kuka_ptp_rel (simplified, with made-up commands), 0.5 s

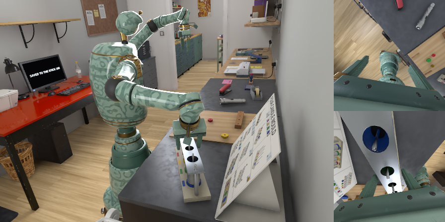R joints 100 110 -99 74 148 -115 102, 216 -662 119, 5 37 -93, -98 18 1, 66. L joints 135 24 -102 86 164 -120 101, 474 111 368, 0 0 -100, 0 -100 0, 110. Torso joints 314. Base. Camera -3 -1360 569, 19 90 -38, 97 -24 -8

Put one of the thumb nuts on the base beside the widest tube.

R: PTP_REL {A1 -1.25, A2 5.05, A3 7.86, A4 20.49, A5 -2.11, A6 -2.49, A7 12.26}
R: GRIP(62.7)
